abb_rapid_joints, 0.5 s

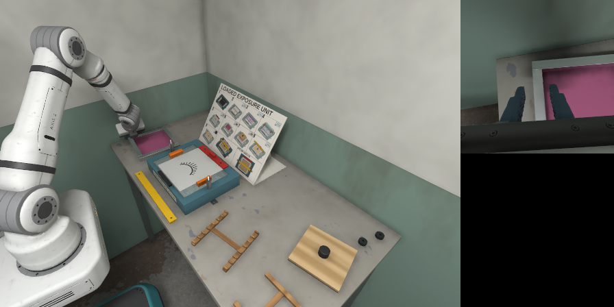R joints -49 41 110 -86 -25 -129, 386 516 76, -1 62 -79, 100 2 0, 36. Torso joints 531. Base. Camera 273 -589 735, 40 68 -61, 86 -52 -1
MoveAbsJ [-49.0,41.0,110.5,-86.2,-24.5,-129.5], vmax, fine, tool0;
g_MoveTo 36.1;
Set_torso [531.5];
Set_base [0.0,0.0,0.0];

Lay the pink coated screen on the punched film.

MoveAbsJ [-49.4,44.3,108.5,-83.1,-24.7,-132.8], vmax, fine, tool0;
Set_base [0.1,0.0,0.0];
